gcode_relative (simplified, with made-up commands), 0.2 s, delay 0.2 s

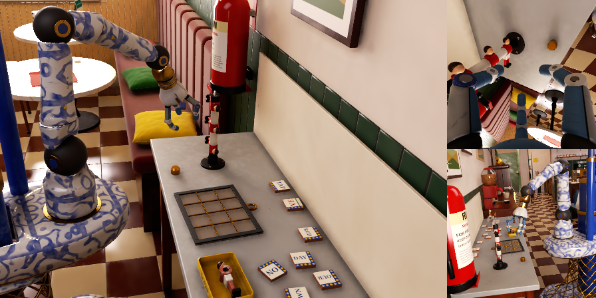R 469 131 204, 40 13 -91, -77 59 -26, 68, tips 0 -42 146, 37 21 146, -36 21 147. Base. Camera -140 -1165 841, 45 76 -46, 87 -49 4

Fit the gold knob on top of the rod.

G91 G1 X-6.5 Y-0.7 Z-31.4 A-2.9 B5.3 C4.7 S68.2
